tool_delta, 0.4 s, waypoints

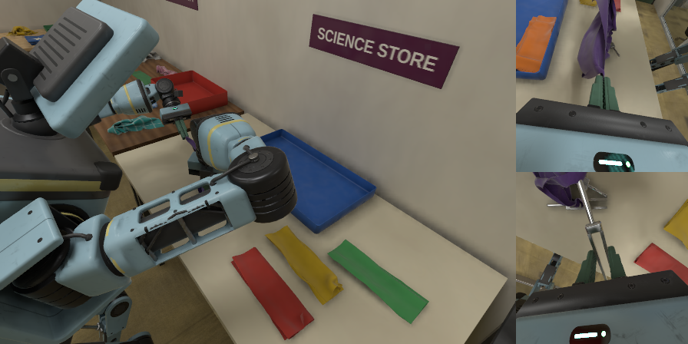R -120 570 633, -2 100 2, 98 2 -17, 22. L -267 577 957, 42 57 -70, -86 1 -51, 2. Base. Camera 714, 1 62 79, 100 -2 0

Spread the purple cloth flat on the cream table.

R500515499501499476491 L500500499500499500498 B499500500
